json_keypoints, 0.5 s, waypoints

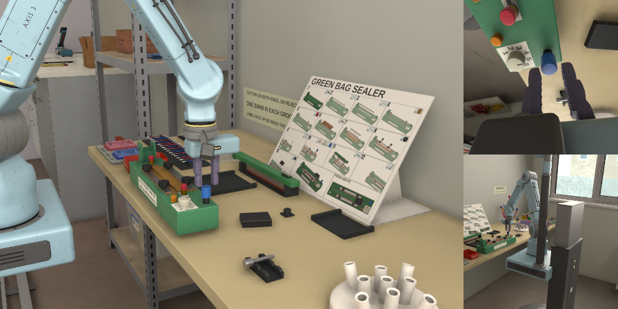R 429 -164 107, 0 0 -100, 100 -6 0, 23. Base. Camera 79 -977 417, 44 85 -28, 89 -46 0
{"arm": {"points": [429.5, -164.1, 227.2, 407.6, -163.0, 107.2, 451.0, -165.4, 107.1]}, "base": [0.0, 0.0, 0.000]}

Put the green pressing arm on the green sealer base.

{"arm": {"points": [552.3, -90.3, 241.9, 525.4, -89.9, 122.0, 578.8, -91.2, 121.9]}}
